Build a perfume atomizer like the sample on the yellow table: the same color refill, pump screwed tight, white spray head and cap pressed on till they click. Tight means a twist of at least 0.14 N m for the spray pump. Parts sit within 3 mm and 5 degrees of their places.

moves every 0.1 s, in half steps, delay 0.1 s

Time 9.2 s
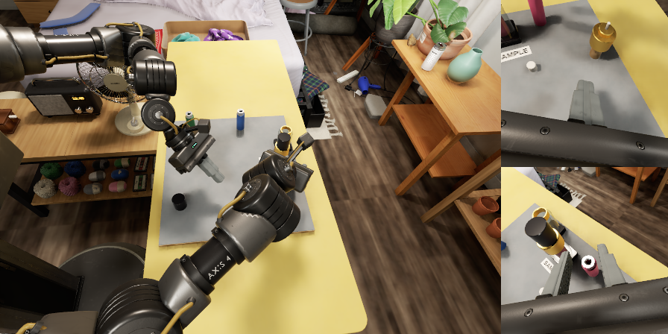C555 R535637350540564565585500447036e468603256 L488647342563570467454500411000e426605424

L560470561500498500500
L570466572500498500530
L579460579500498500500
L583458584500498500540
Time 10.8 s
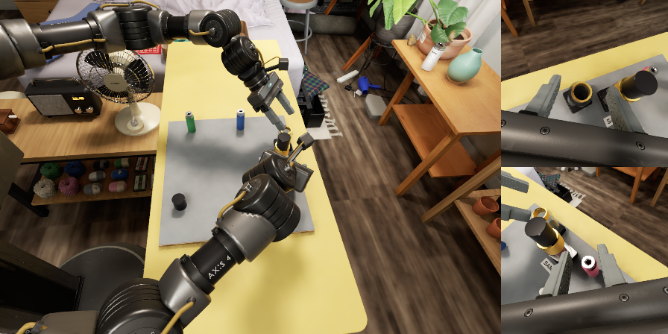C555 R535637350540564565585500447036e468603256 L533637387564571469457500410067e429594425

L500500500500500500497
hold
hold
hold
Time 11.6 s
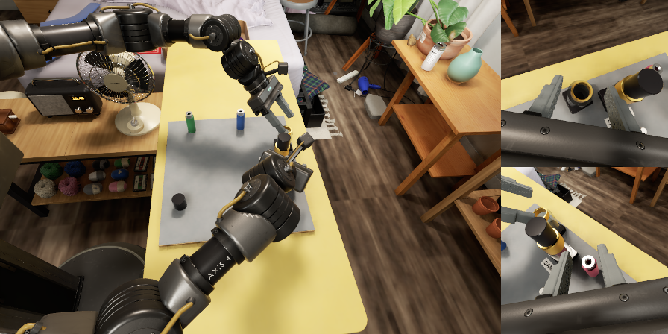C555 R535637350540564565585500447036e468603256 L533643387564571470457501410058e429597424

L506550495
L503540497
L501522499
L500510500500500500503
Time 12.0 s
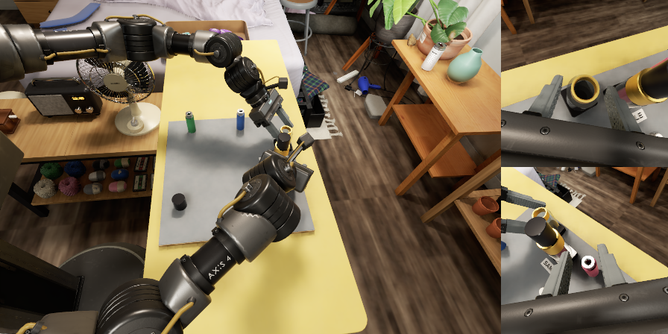C555 R535637350540564565585500447036e468603256 L534652386564570469457500410058e430601422

hold
hold
L500498500500500500497
hold
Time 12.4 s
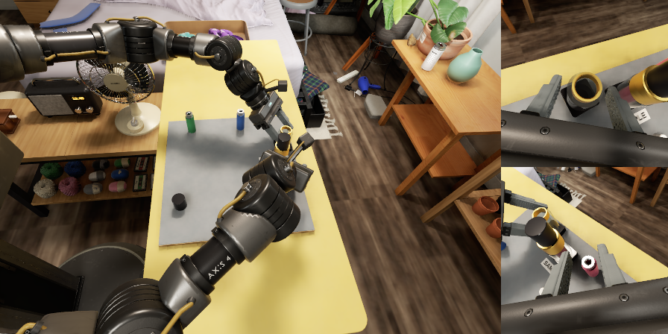C555 R535637350540564565585500447036e468603256 L534653386564570469457500410061e430601422

hold
hold
L499500499500500500460
L499500499500500500460
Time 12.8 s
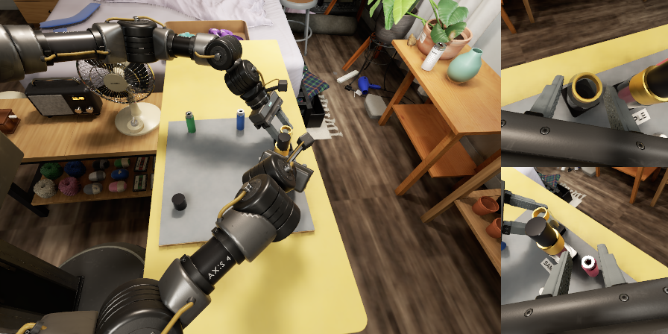C555 R535637350540564565585500447036e468603256 L534652386564570469457500410049e430601422

L500500500500500500460
L500500500500500500490
L500482500500500500490
L499450499500500500490
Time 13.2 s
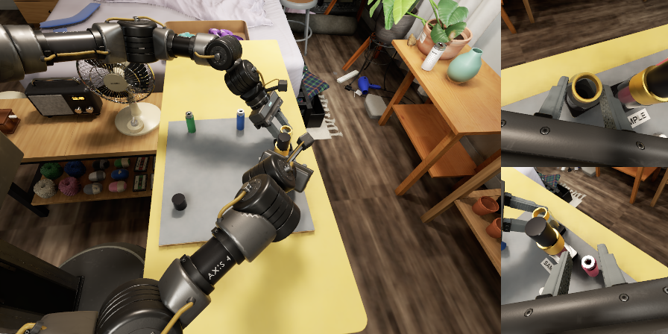C555 R535638350540564565585500447036e468603256 L534652386564571469457500410043e430601422

L499410499
L493382495
L473380484500502500500
L441398467
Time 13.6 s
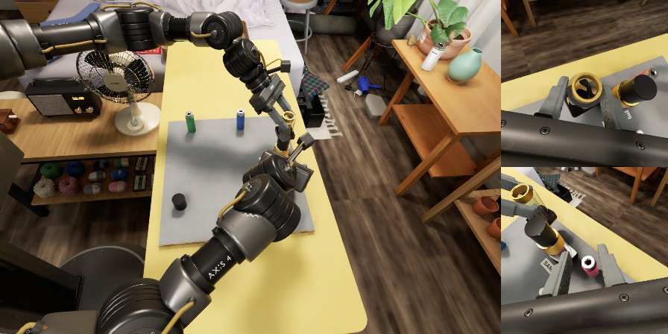C555 R535637350540564565585500447036e468603256 L532632385564571469456500410043e430591425

L409440450
L392486439
L385524434500502500500
L385542428
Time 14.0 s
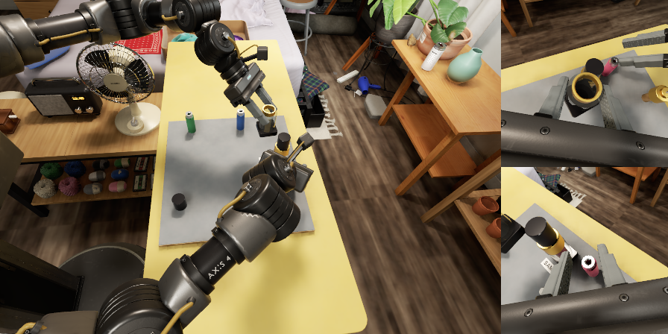C555 R535637350540564565585500447036e468603256 L513626374564570470456501410043e422591432

L394550420499504501500
L406556410
R499500499 L423562405499504501500
L439564402e527540465
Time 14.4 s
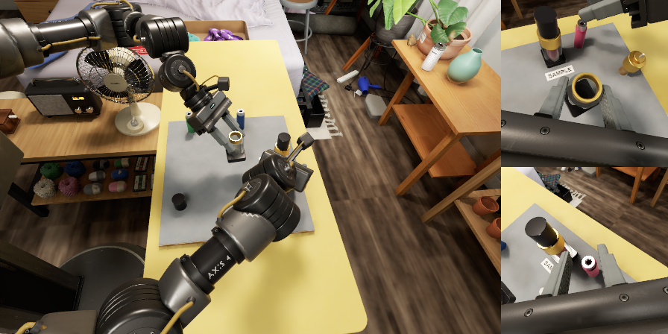C555 R535637350540564565585500447036e468603256 L494637357563571468455501411043e420599432

L458556411
L473544428500502500500
L483536454
L491534478
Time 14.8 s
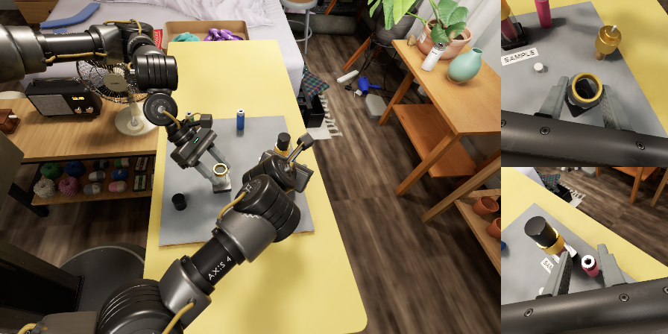C555 R535638349540564565585500447036e468604256 L488647342563571467454501411043e426606424

L496530496
L497526500
L499516501
L500506500
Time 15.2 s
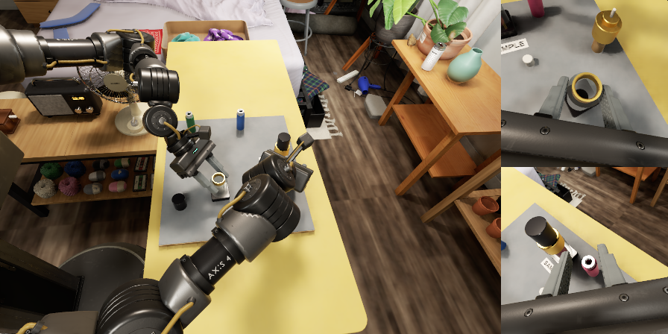C555 R535638350540564565585500447036e468604256 L487652342563570467453500412043e424611424

hold
hold
L500504500500500500514
L501504499500500500511
hold
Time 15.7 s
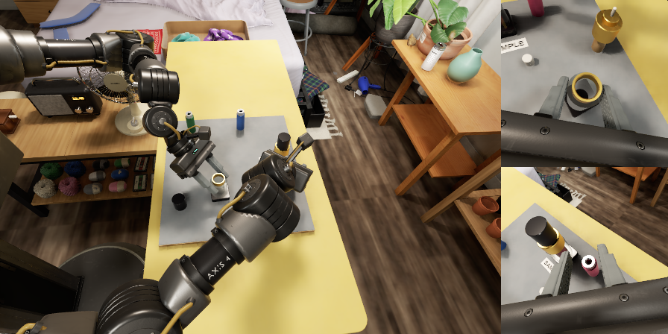C555 R534637350540564565585500447036e468604256 L487652342563570467453500412043e424611424

hold
R500502500500500500503 L499496501500500500506
R503518503 L494472505
R503538506500500500496 L491446514500502500509
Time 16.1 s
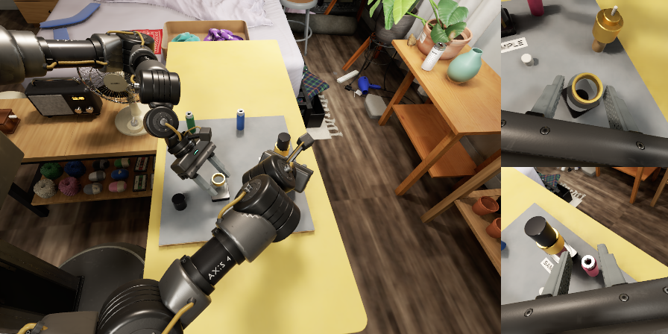C555 R535638350540564565585500447036e468604257 L487652342563571467453500412060e424610424

R504546507 L494426532500508497500
R503542506 L501420552497514494500
R501524504 L513420572496520493500
R500508503 L521430583493522493500
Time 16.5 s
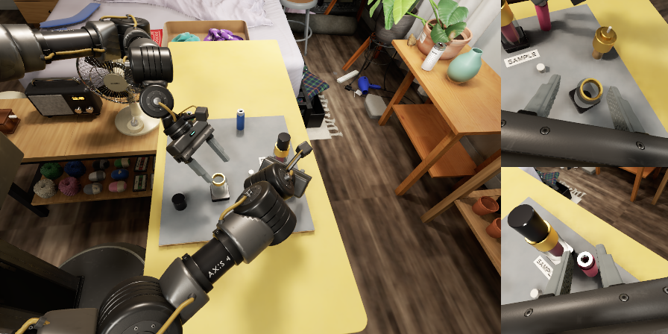C555 R536646351540564565585500447032e466606259 L487638349562569462448501415064e418600433

L527440584493524493500
L527452578493522493503
L523462565493518493500
L517472549495514494500
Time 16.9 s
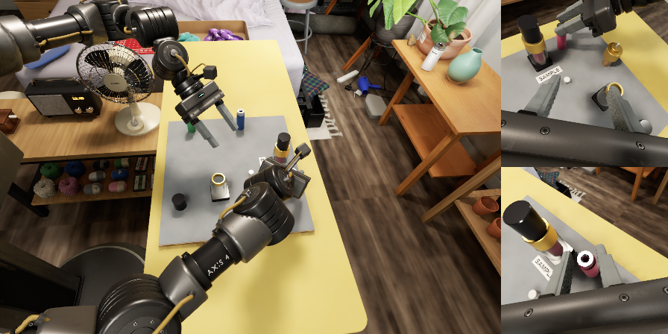C555 R536647351540564565585500447032e466606259 L492627365559564450435500424067e406595442

L510484526497508497495
hold
hold
hold
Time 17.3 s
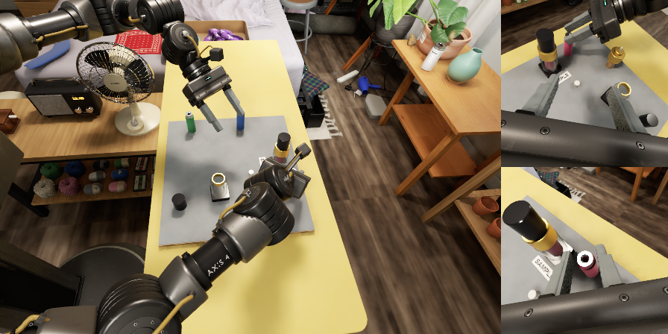C555 R536647351540564565585500447032e466606259 L493624370557562446432500427062e405594443

hold
L499500501
hold
hold
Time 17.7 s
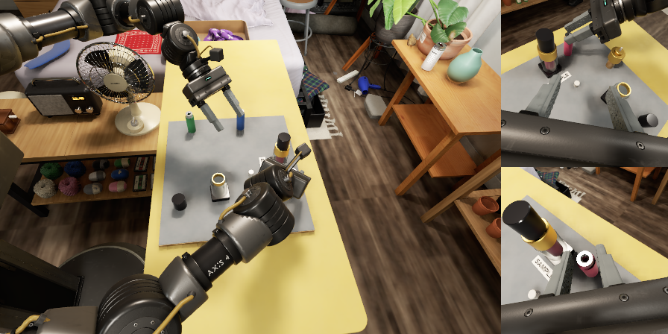C555 R536647351540564565585500447032e466606259 L493624370557562446432500427062e405594443

hold
R500500500500500500468
hold
hold
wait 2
